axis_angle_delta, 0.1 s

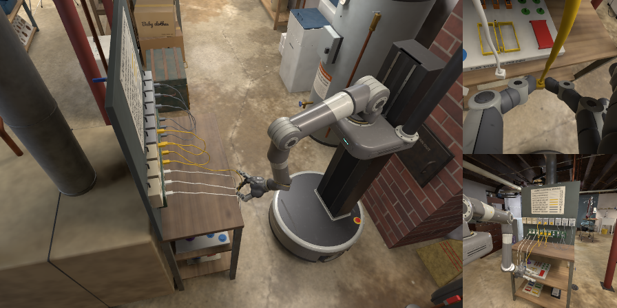R 535 -94 566, 61 -43 -67, -43 -88 19, 8, tips 0 -16 175, 30 105 171, 0 15 177, -30 105 171. Base. Camera 893 679 1919, -23 -59 -77, -95 32 3

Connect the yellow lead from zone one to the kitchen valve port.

position: -2.1 -0.6 2.3; rotation: -0.42 0.20 0.88 13.0; gripper: 0.0; thumb: 0.0 1.9 -0.9; index: 0.0 -0.6 0.4; middle: 0.0 -3.1 -1.5; ring: 0.0 -0.8 0.4
base: 0.0 0.0 0.0
